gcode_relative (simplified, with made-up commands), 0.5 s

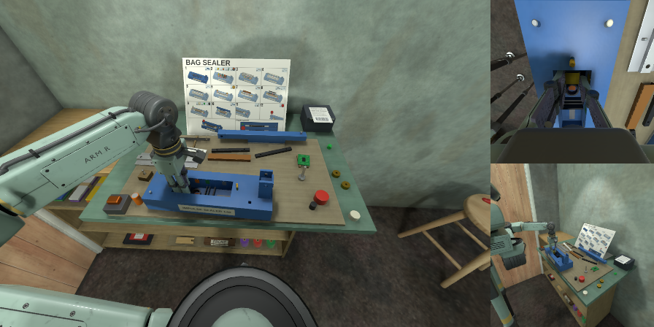R 581 167 69, 0 0 -100, 99 -14 0, 22. Base. Camera 236 -3 520, 69 -2 -73, -4 -100 0

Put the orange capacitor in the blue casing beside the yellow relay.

G91 G1 X-1.0 Y0.9 Z18.9 A0.0 B0.0 C0.0 S37.8
